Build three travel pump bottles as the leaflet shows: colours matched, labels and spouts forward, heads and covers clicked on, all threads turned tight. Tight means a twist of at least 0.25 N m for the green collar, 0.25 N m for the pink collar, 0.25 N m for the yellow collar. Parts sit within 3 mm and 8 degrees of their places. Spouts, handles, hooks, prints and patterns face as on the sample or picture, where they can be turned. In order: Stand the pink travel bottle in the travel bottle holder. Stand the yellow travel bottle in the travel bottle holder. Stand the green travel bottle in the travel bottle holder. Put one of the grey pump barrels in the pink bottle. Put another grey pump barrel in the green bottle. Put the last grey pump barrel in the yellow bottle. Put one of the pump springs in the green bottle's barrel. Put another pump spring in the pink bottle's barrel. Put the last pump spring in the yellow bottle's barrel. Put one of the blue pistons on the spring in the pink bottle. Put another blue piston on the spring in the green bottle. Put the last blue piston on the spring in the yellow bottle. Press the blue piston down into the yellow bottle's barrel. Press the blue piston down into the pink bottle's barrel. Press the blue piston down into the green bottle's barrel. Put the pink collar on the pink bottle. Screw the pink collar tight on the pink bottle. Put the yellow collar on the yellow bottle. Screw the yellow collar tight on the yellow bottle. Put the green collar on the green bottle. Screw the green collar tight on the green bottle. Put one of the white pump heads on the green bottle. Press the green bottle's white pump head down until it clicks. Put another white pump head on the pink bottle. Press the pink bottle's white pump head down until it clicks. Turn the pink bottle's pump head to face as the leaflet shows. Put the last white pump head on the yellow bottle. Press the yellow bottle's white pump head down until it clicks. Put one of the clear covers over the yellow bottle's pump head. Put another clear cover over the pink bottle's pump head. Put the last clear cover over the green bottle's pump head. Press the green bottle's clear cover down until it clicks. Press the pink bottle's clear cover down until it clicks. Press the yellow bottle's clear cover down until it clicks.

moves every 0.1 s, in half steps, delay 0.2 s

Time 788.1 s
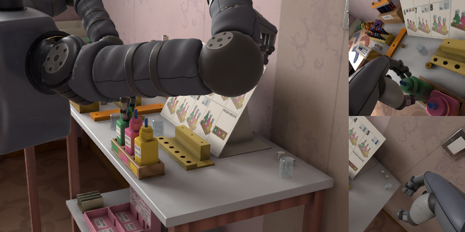C520 R540566523500600500578500562037t515521625i524573625m506573625r490540566l479539560e520543430 L467616584500600499489499401038t515480625i524427625m506427625r490460566l478461560e427538622

hold
hold
hold
L500498498502500500500
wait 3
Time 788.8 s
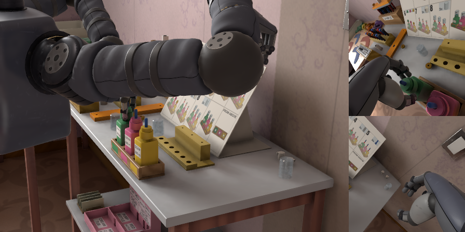C520 R540566523500600500578500562037t515521625i524573625m506573625r490540566l479539560e520543430 L467616584500600500489500401038t515480625i524427625m506427625r490460566l478461560e428538622

hold
hold
L499502502499500502500
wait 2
L498500500
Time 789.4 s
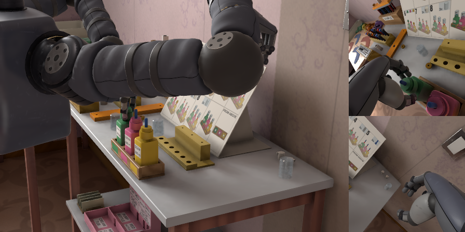C520 R540566523500600500578500562037t515521625i524573625m506573625r490540566l479539560e520543430 L467616584500600500489500401038t515480625i524427625m506427625r490460566l478461560e428538622

hold
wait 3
L500498500500502498500
L501498498
hold
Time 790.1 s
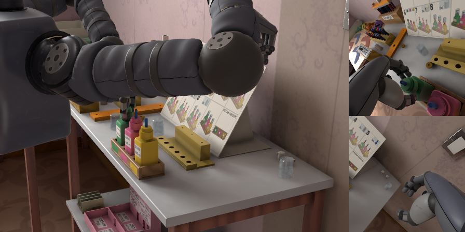C520 R540566523500600500578500562037t515521625i524573625m506573625r490540566l479539560e520543430 L467616584499600500489500401038t515480625i524427625m506427625r490460566l478461560e427538622

L500500500
hold
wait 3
L500500500502498500500
hold
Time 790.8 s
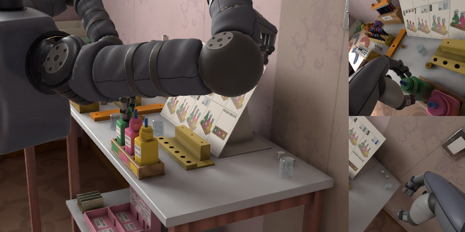C520 R540566523500600500578500562037t515521625i524573625m506573625r490540566l479539560e520543430 L467616584500600500488500401038t515480625i524427625m506427625r490460566l478461560e427538622

hold
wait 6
L498502500
L498502500499500502500
hold
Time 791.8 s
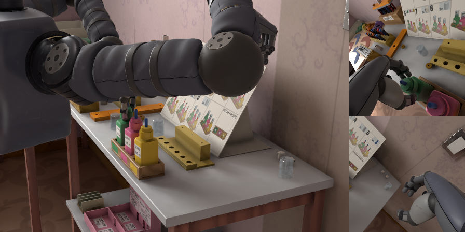C520 R540566523500600500578500562037t515521625i524573625m506573625r490540566l479539560e520543430 L467616584500600500489500401038t515480625i524427625m506427625r490460566l478461560e428538622

hold
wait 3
L500498500500500498500
L502498500
hold
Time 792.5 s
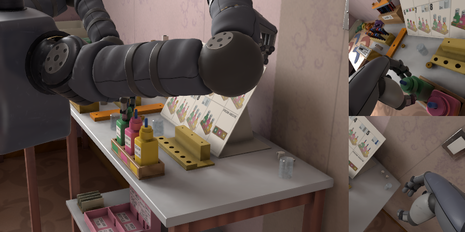C520 R540566523500600500578500562037t515521625i524573625m506573625r490540566l479539560e520543430 L467616584499600500489500401038t515480625i524427625m506427625r490460566l478461560e428538622

hold
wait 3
L498500500502500500500
hold
hold
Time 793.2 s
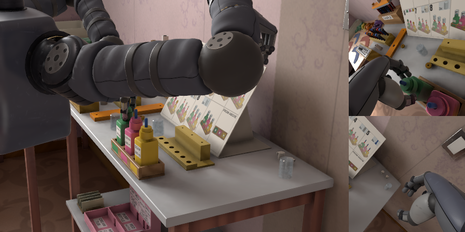C520 R540566523500600500578500562037t515521625i524573625m506573625r490540566l479539560e520543430 L467616584500600500489500401038t515480625i524427625m506427625r490460566l478461560e427538622

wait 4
L500498500500502500500
hold
hold
hold
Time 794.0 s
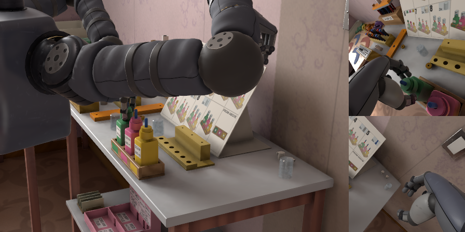C520 R540566523500600500578500562037t515521625i524573625m506573625r490540566l479539560e520543430 L467616584500600500488500401038t515480625i524427625m506427625r490460566l478461560e428538622

hold
hold
L500502500500498500500
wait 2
L498500500498500500500
hold
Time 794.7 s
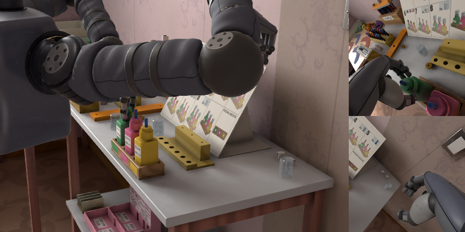C520 R540566523500600500578500562037t515521625i524573625m506573625r490540566l479539560e520543430 L467616584500600500489500401038t515480625i524427625m506427625r490460566l478461560e428538622

hold
hold
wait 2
L500498500502500500500
hold
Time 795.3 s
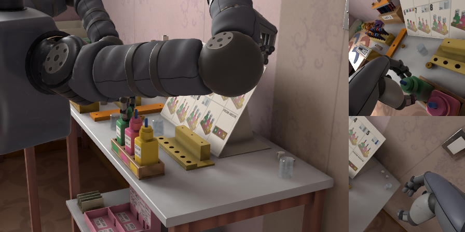C520 R540566523500600500578500562037t515521625i524573625m506573625r490540566l479539560e520543430 L467616584500600499489499401038t515480625i524427625m506427625r490460566l478461560e427538623

hold
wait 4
L502502500499500502500
hold
hold
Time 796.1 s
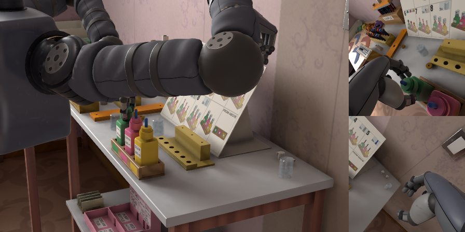C520 R540566523500600500578500562037t515521625i524573625m506573625r490540566l479539560e520543430 L467616584500600500489500401038t515480625i524427625m506427625r490460566l478461560e428538622

hold
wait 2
L498498499501500498500
hold
hold
